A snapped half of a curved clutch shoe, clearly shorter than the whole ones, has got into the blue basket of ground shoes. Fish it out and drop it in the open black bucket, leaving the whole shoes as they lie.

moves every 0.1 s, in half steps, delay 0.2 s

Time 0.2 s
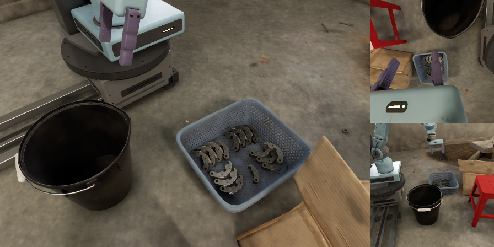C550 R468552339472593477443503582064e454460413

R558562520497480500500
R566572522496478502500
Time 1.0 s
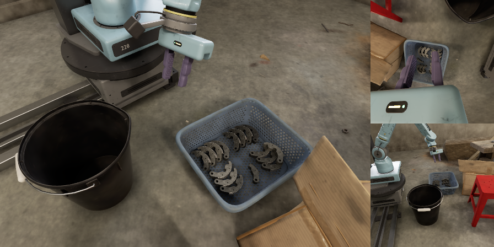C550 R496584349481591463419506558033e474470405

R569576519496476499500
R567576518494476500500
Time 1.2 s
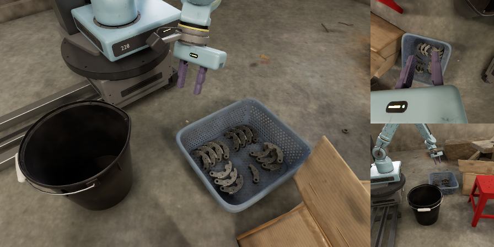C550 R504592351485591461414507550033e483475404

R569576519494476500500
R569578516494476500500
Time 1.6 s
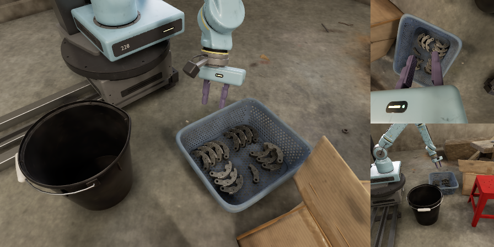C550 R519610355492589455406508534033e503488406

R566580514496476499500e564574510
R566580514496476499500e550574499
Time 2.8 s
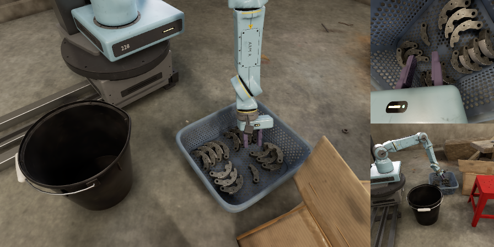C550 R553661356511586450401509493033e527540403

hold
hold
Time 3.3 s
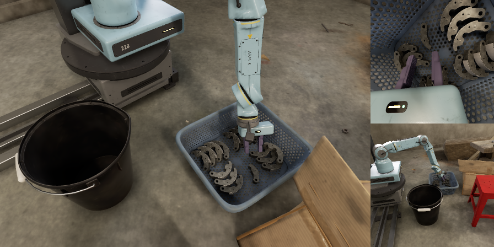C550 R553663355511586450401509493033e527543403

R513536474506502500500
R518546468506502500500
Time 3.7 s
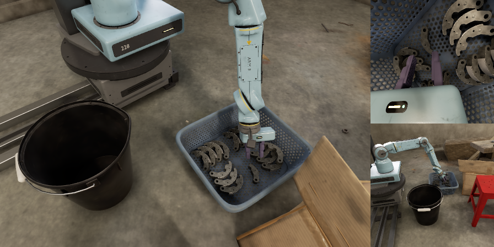C550 R556671349510587453401509494033e528553403

R504546471e468556458
R506536481e478544477
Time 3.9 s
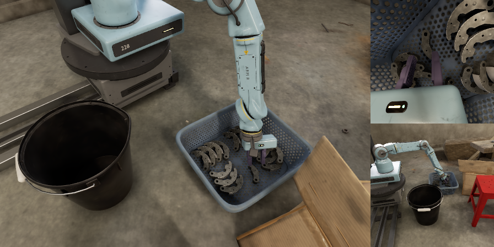C550 R557677346510588454401509494033e524560398

R504524487500500500500e487532488
R501516493e493522493
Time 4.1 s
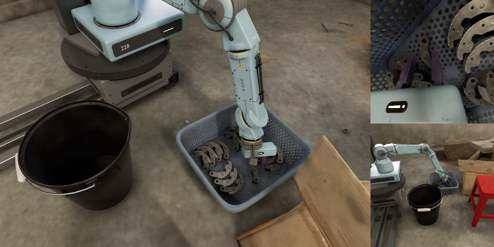C550 R557680344510588454401509494033e522565395

Re497510497
hold
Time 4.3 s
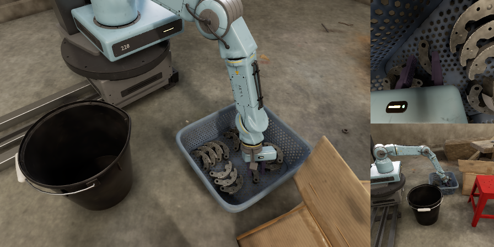C550 R558682343510588454401509494033e521568394

hold
R500500500500500500467
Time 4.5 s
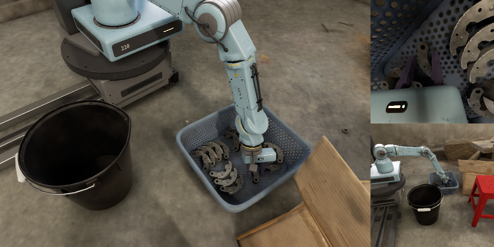C550 R558683343510588454401509494033e521568394

hold
hold
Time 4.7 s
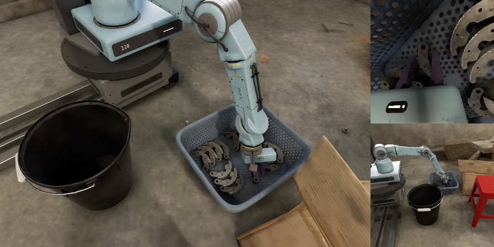C550 R558683343510588454401509494033e521568394

hold
R500502500
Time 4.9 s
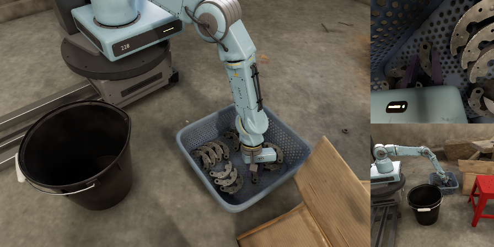C550 R558683343510588454401509494023e521568394

hold
hold
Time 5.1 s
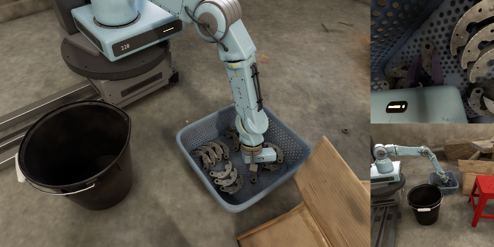C550 R558682343510588454401509494022e521568394

hold
R500488500
R500470500
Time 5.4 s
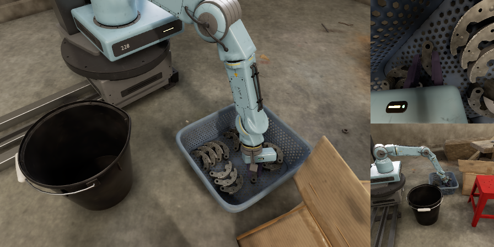C550 R558682343510588454401509494021e521568394

R499446499
R493432499
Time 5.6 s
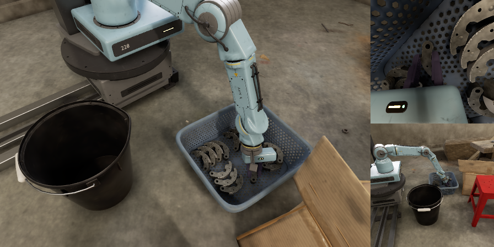C550 R558680343510588454401509494021e521565395

R487418499
R480410498
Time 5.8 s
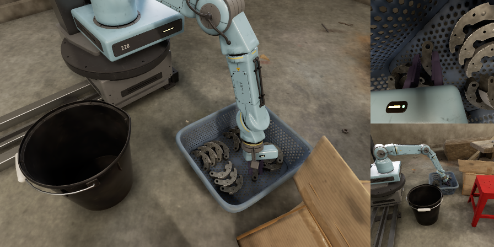C550 R557674343510588454401509494021e523557395

R474408498
R467416500e498412514
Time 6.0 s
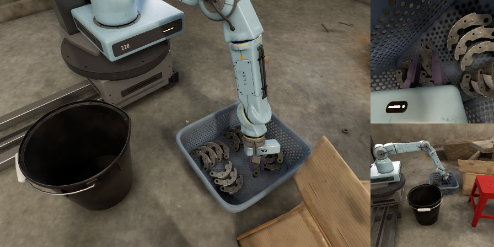C550 R555662342511588454401509494021e524547397

R466428499
R472448499
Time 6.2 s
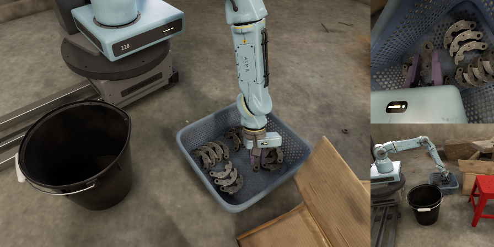C550 R552653342511588454401509494021e524537399

R484472499
R494490500
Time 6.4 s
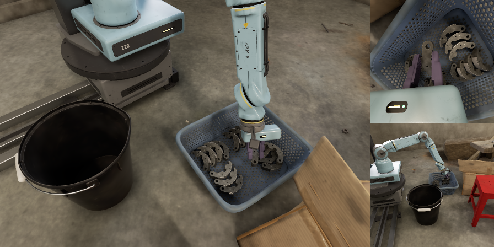C550 R549648342510588454401509494021e522530398

hold
hold
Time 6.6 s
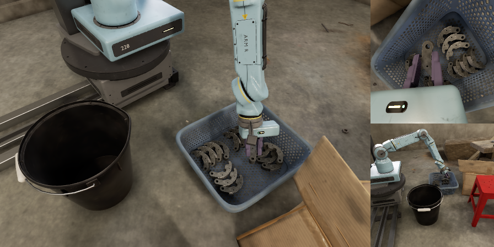C550 R548646342510588454401509494021e522529398

R484484499
R464466498500502500500
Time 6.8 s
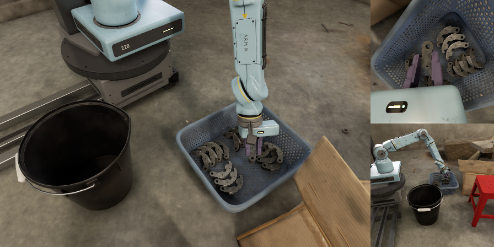C550 R548646342510588454401509494021e522529398

R445446496501504501500
R428436497501504501500
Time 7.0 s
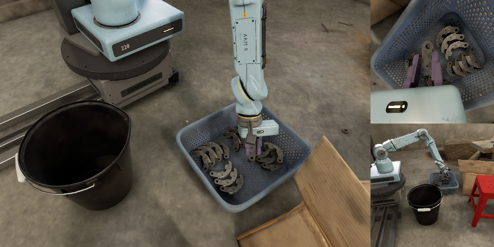C550 R544642342510588454401509495021e518524396

R419432494501504501500
R413436494500504503500
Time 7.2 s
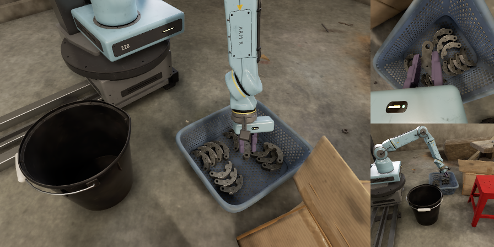C550 R537635342509588454400508496021e512516393

R411440497500504503500
R409442496501504501500
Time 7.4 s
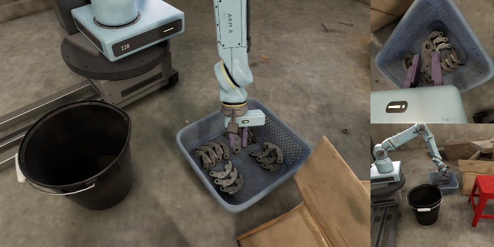C550 R530629341508588454400508497021e505507390

R408444495503504503500
R408448495502504504500
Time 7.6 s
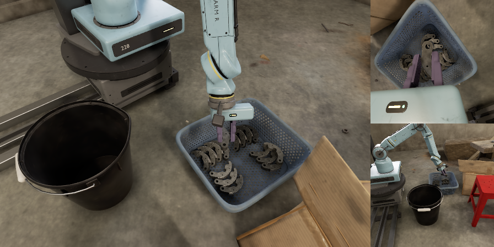C550 R520623341507589454400507498021e496500387

R405450495500504503500
R401452494500504503500
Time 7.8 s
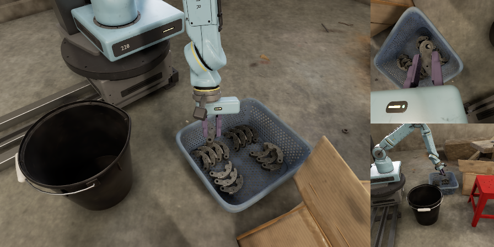C550 R508616340505589455400506500021e489494387

R401458494501506501500
R401462496501504501500
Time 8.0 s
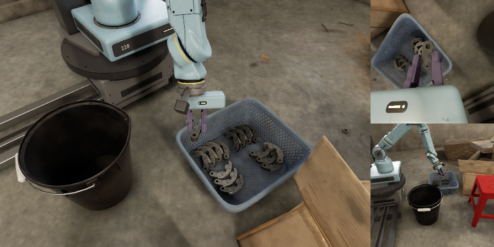C550 R497610340504589454400505501021e480488386

R401466496500504503500
R396470495500504503500
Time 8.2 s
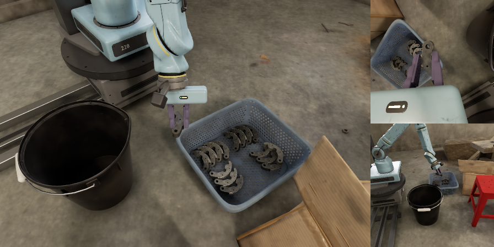C550 R489607339503589455400505503021e471483386

R394478495501504501500e403476494
R391484496501504501500e396484492
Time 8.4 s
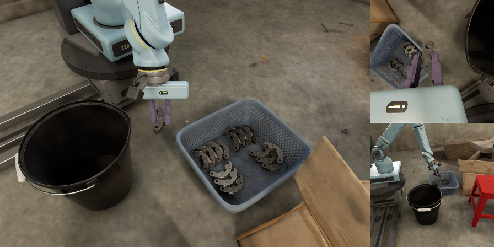C550 R475602339501589455400504504021e462480386

R394496495502504504500e398494491
R394506495502504504500e390506487
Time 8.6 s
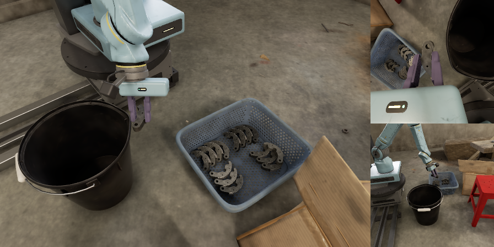C550 R463601338500589455400503506021e451478385

R396522495501504501500e384520482
R401538496501504501500e380538475
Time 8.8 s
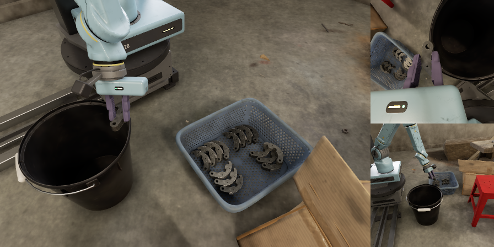C550 R454601338498590456400502507021e439478384

R413556497501504501500e380558469
R423572498500504503500e381576468
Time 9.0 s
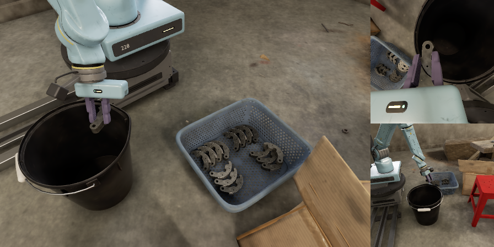C550 R443604338497590456400501508021e426482381

R438586500e385596466
R455592499e404602469
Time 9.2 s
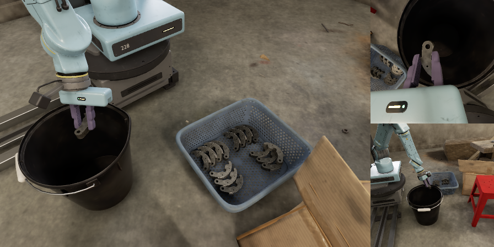C550 R432613337496590456401500510021e412491377

R469588499e428598472
R483576501e442588480
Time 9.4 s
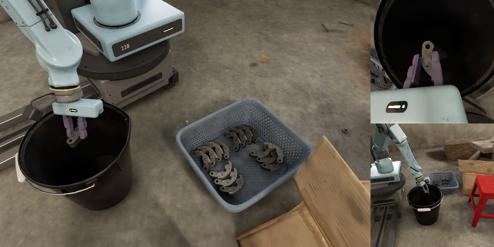C550 R427623337495590456401500511021e402502374

R490556502e463566488
R494542500e482546490
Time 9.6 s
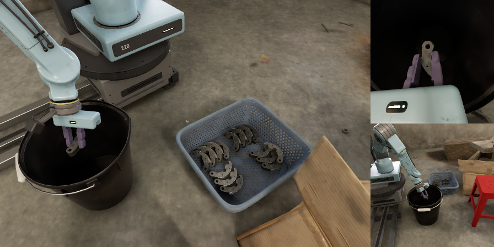C550 R425630337495590456401500511021e395512371

R499520499e494520495
Re499506499
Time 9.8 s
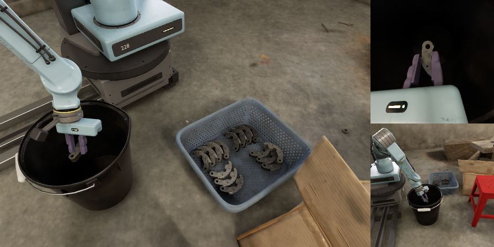C550 R424636337496590456401500511021e393517370

hold
hold
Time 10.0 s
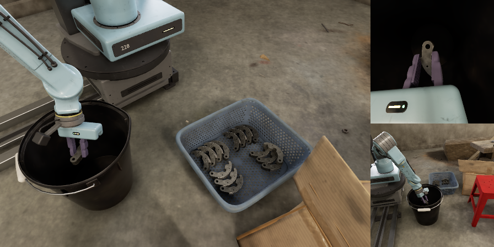C550 R424637337496590456401500510021e393518370

R499500501501500499512
hold
hold
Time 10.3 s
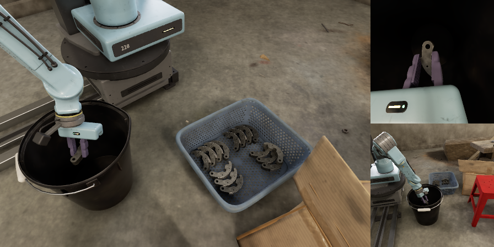C550 R424637337496590456401500510021e393518370

hold
R500496500500500500538
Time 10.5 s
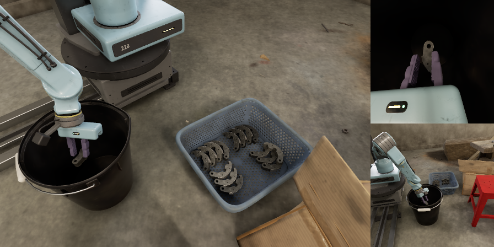C550 R424637337496590456401501510034e392518370

R500482503
R502462507
